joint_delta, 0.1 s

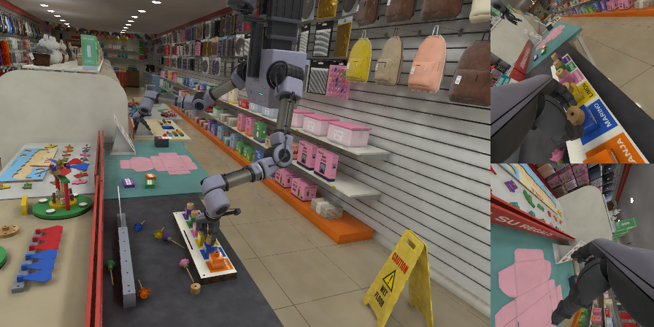R joints 40 38 49 158 69 -154, 541 -698 328, -35 -46 -82, 62 -77 16, 96, tips 15 -12 123, 26 105 124, 5 106 125, -16 106 122, -40 102 103. L joints 11 24 66 59 -86 -103, 389 373 95, -1 2 -100, -1 100 2, 37, tips 15 -20 124, 23 -73 125, 5 -72 125, -12 -42 57, -28 -40 52. Torso joints 696. Base. Camera 735 1451 745, -38 -88 -28, -92 37 8

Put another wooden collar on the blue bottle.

R500500500499499500500 L383528631537698779504t500500500i500499500m500496500r500501505l500501505 B500500500
